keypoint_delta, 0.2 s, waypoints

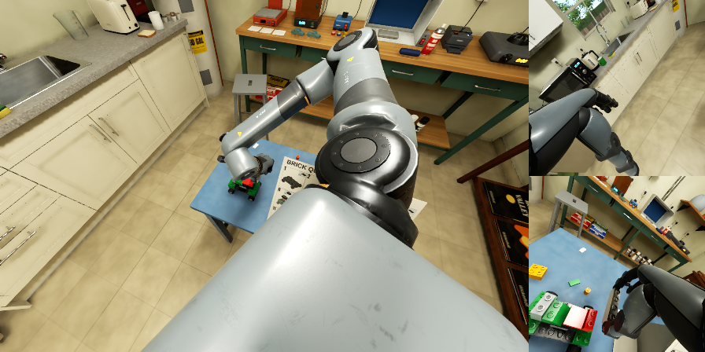R -17 586 382, 0 100 1, 56 -1 83, 37, tips 16 11 124, 27 83 125, 6 45 63, -14 42 56. L -602 305 -146, -1 100 1, 72 1 -69, 96, tips 17 13 122, 29 -106 123, 6 -107 125, -18 -107 121. Base. Head -46 58. Camera 719, 0 85 53, 100 0 0

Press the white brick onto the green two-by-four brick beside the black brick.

R491524481510500510488500489t504526496i498473495m500500500r500500500 L500500500 B500500500
